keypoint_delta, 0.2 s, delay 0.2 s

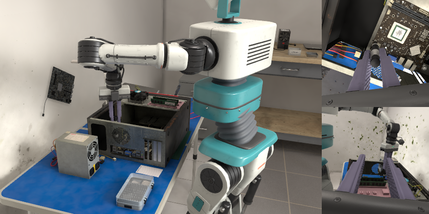R 122 387 1603, -49 -1 -87, -87 0 49, 42. L -191 587 1257, 0 100 0, 98 0 22, 17. Base. Camera 739, 0 38 93, 100 -1 0

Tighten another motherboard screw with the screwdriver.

R500500500 L499501500481500479522500520 B500500500
